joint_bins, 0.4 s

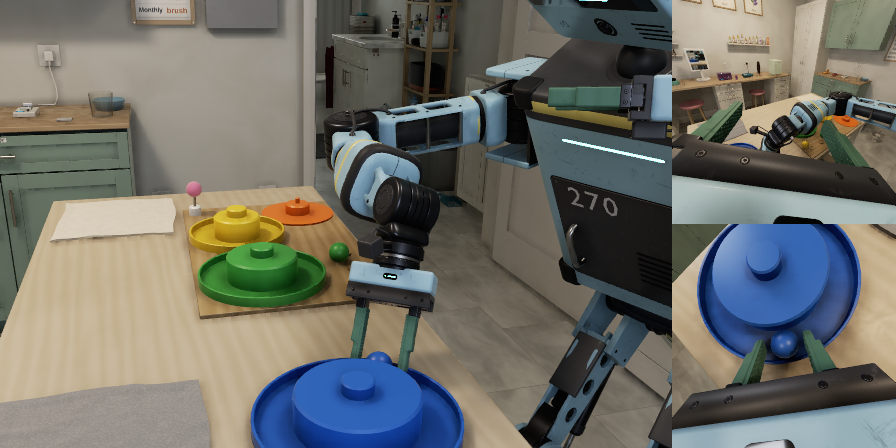R joints 112 26 -91 97 -118 62 43, 594 -27 32, 44 30 -85, 57 -82 0, 52. L joints 85 36 -19 143 -114 65 18, 413 74 369, 53 -85 -7, -84 -51 -19, 110. Torso joints 380. Base. Camera 1109 558 493, -57 -75 -33, -80 60 2

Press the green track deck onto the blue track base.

143 156 135 153 145 139 127 148 128 128 128 128 128 128 128 255 128 128 128 128
